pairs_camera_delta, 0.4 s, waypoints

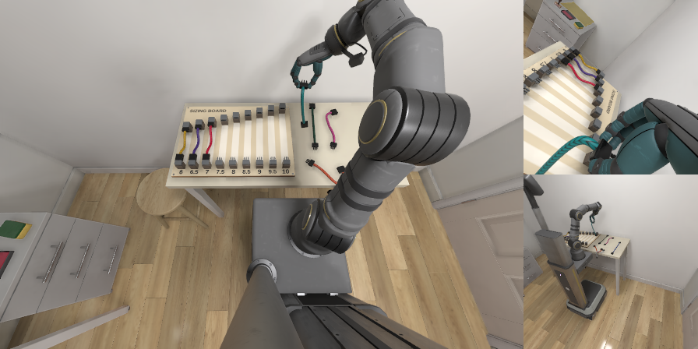R 127 -274 528, 0 41 91, -98 -19 9, 21, tips 13 21 105, 18 54 106, 4 55 105. Base. Head 0 66. Camera 1415, 0 -41 -91

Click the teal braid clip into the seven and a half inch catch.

position x=-65 y=+40 z=+5 rotation rx=+0.0 ry=-8.6 rz=-18.4 grip=-15 thumb thumb_x=+2 thumb_y=+21 thumb_z=-6 index index_x=-1 index_y=-14 index_z=-5 middle middle_x=+0 middle_y=-6 middle_z=-2 | base forward=+0 left=+0 turn_left=+0.0
